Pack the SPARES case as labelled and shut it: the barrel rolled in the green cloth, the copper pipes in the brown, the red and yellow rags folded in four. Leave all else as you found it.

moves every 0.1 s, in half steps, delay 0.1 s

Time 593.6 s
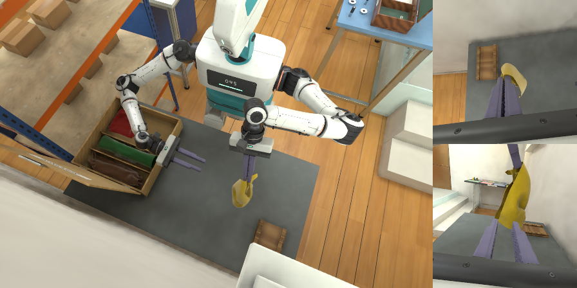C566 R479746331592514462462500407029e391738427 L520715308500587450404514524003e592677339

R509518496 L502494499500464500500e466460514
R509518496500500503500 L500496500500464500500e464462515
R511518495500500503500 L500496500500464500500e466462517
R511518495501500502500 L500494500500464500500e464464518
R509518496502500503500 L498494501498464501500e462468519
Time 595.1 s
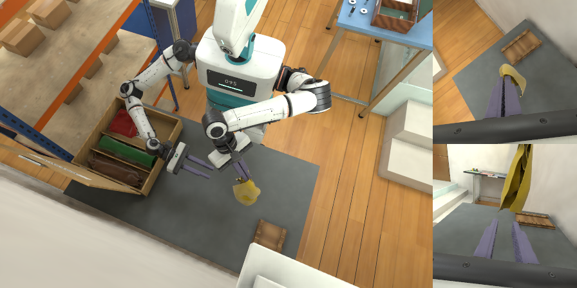C566 R487759328591520463462500408029e394742422 L520711309539587470423514438003e564655353

hold
hold
hold
hold
hold
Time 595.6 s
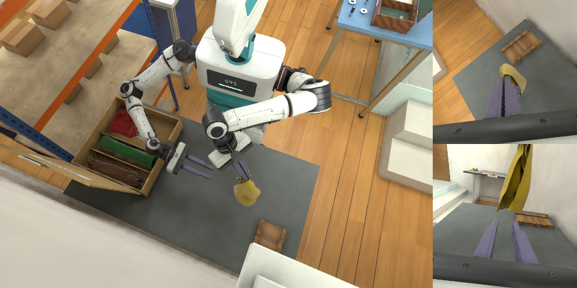C566 R487759328591520463462500408029e394742422 L520711309539587470423514438003e565655353

hold
hold
hold
hold
hold
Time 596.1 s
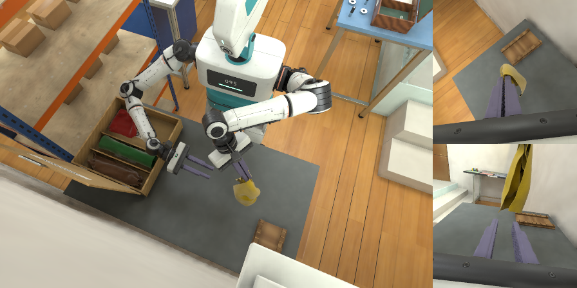C566 R487759328591520463462500408029e394742422 L520711309539587470423514438003e565655352

hold
hold
hold
hold
hold
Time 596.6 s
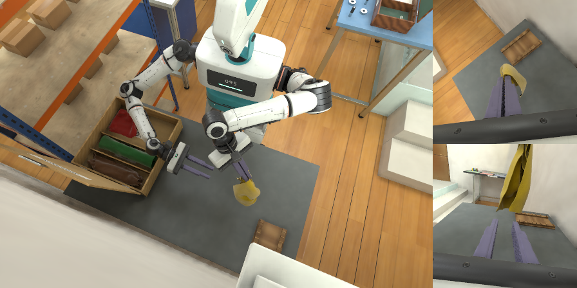C566 R487759328591520463462500408029e394742422 L520711309539587470423514438003e565655352

R517506500
R534510500
R541512503
R540512501500500497500
R540512501
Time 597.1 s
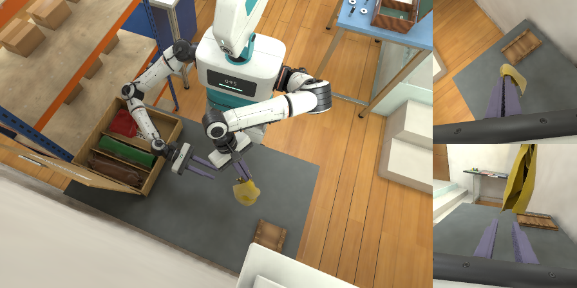C566 R493761328591520463462500408029e396743419 L520711309539587470423514438003e565655352

R539514499499500498500
R539512499
R536512502499500498500
R521506502
hold
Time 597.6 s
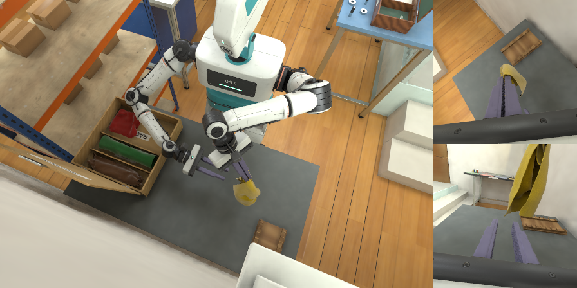C566 R504764328591518463462500408029e400747416 L520711309539587470423514438003e565655352

R500500500
hold
hold
R499490496
R501480492
R501474492
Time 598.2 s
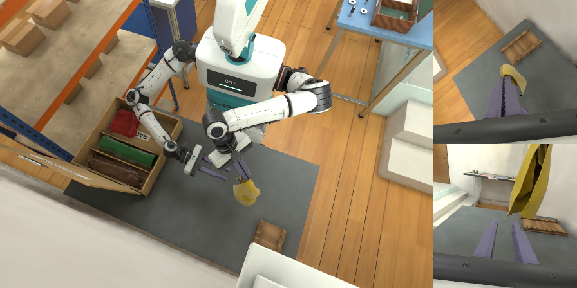C566 R505763328591518463462500408029e401747415 L520711309539587470423514438003e565655352

R503476493
R509486491
R517494490
R520496491
R519496492
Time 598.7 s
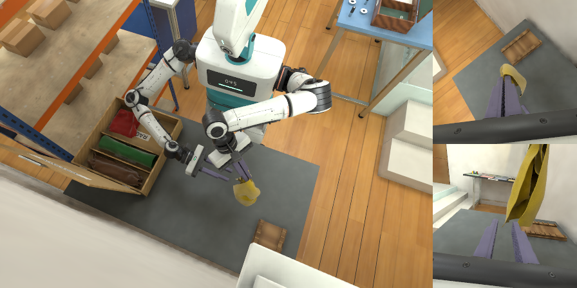C566 R507759325591518463462500407029e401745412 L520711309539587470423514438003e565655352

R511498495
hold
hold
R500500500500500500471
hold
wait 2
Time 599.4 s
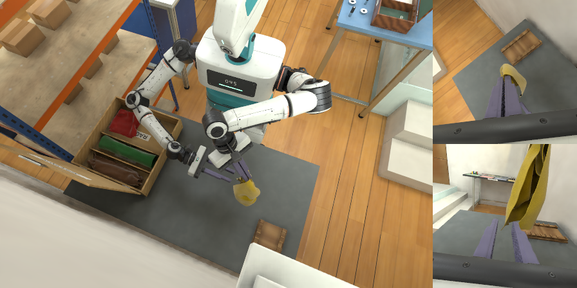C566 R509758324591518463462500408028e402744409 L520711309539587470423514438003e565655352

hold
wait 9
L500500500500498500508
hold
hold
hold
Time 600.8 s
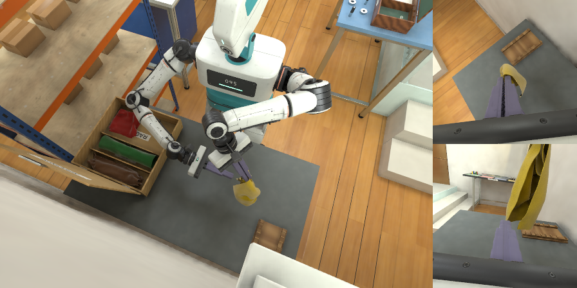C566 R509758324591518463462500408000e402744409 L520711309539587471423514437003e564655352

hold
hold
hold
hold
hold
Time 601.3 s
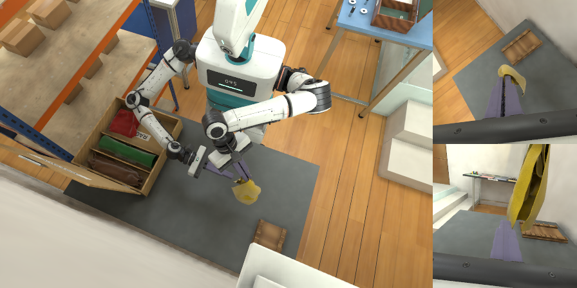C566 R509758324591518463462500408000e402744409 L520711309540587471423514437003e564655352

hold
hold
hold
hold
hold
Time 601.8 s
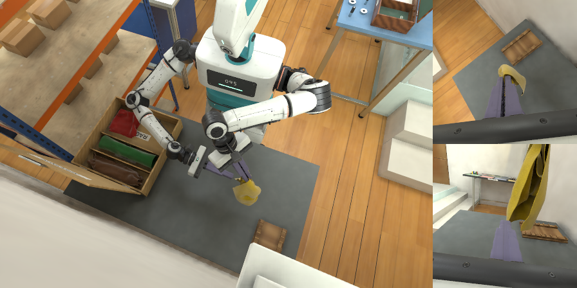C566 R509758324591518463462500408000e402744409 L520711309540587471423514437003e564655352

hold
hold
hold
hold
hold
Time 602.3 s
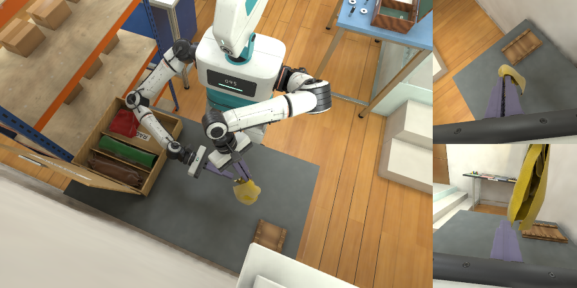C566 R509758324591518463462500408000e402744409 L520711309540587471423514437003e564655352

hold
hold
hold
hold
hold
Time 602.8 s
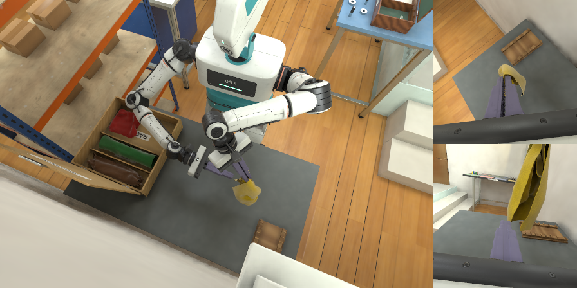C566 R509758324591518463462500408000e402744409 L520711309540587471423514437003e564655352

hold
R483498510
R464498518
R455500522497502500500
R459500522497500500540
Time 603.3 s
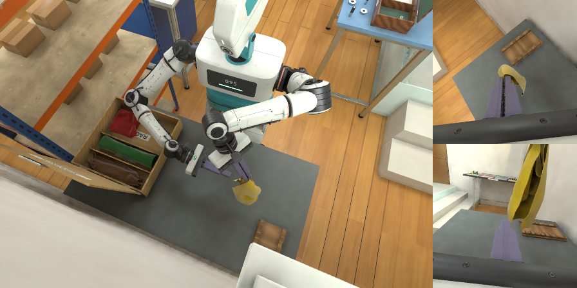C566 R506758326591518462462500408000e400744413 L520711309539587471423514437003e564655352

R473500514
R486498505
R491498501
R493498500
R493498500
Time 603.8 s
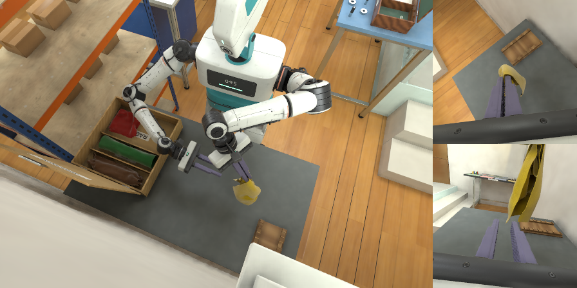C566 R499758330591517462462499408036e397745419 L520711309539587471423514437003e564655352

R494498502
R496500501
R498500501
hold
hold
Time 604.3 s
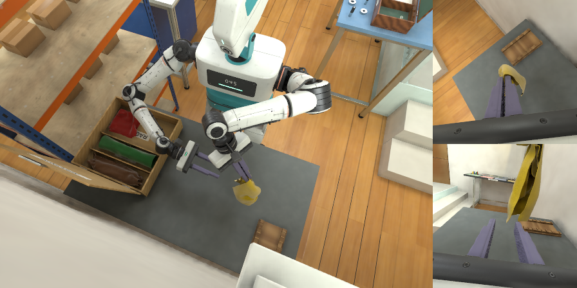C566 R497757330591517462462499408040e397744419 L520711309540587471423514437003e564655352

hold
hold
hold
hold
hold
hold
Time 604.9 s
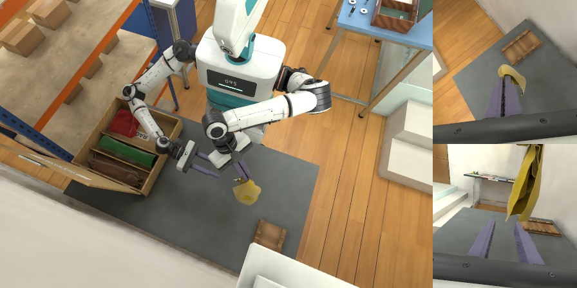C566 R497757330591517462462499408040e397744419 L520711309540587471423514437003e564655352

hold
hold
hold
R511506492502500499495
R522512482502500499489
R528514478
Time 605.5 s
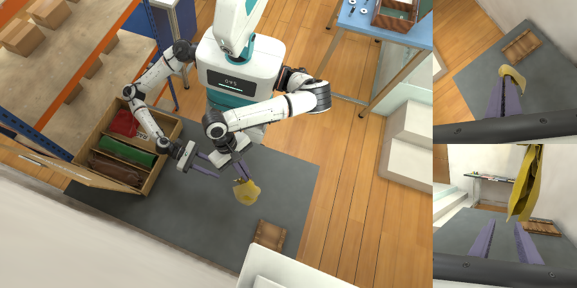C566 R498758329591517462462500408040e397745419 L520711309540587471423514437003e564655352

R527514479501502502484
R525514480
R525514480e517502476
R523510484e515500477
R519504489500500500500
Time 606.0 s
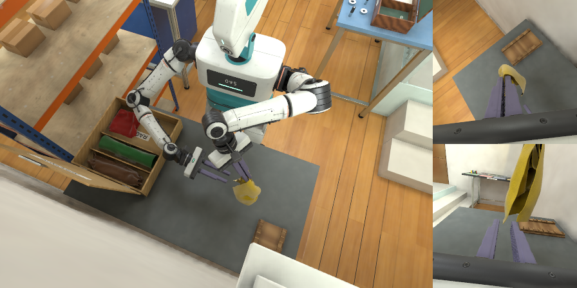C566 R506762323591518462461500408024e403747411 L520711309540587471423514437003e564655352

R519500492
R517500490
R517502490
R517502490
R517500490
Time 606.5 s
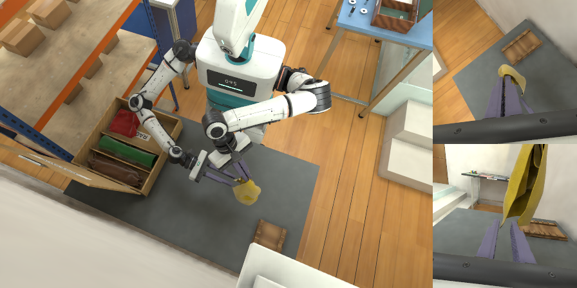C566 R511762320591518462461500408024e406747407 L520711309540587471423514437003e564655352

R517500490
R511502495
hold
hold
hold
